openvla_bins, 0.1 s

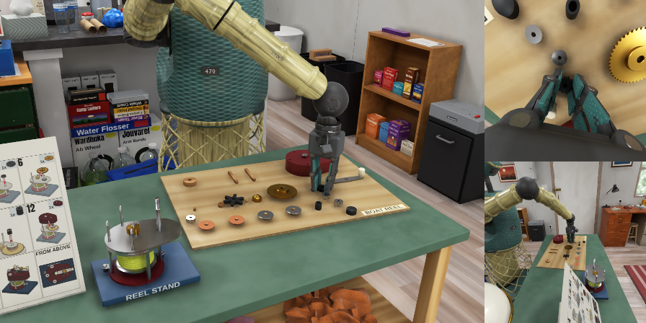R 212 58 1311, -2 91 42, -90 -19 39, 21. Camera 631, 2 -91 -42

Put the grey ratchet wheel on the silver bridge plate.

128 122 125 128 128 128 30
